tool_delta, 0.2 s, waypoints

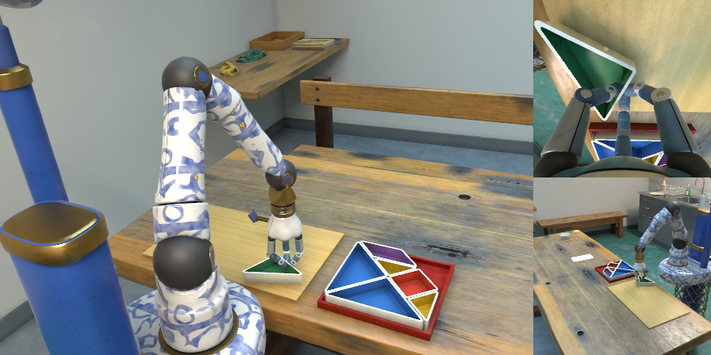R -20 750 1014, -3 100 -1, 87 3 50, 0, tips 0 -8 146, 7 6 143, -3 6 145. Base. Camera 790, -4 44 90, 100 9 0

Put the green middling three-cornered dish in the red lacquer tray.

R500500500500500499538t500530477i471481472m532478465 B500500500
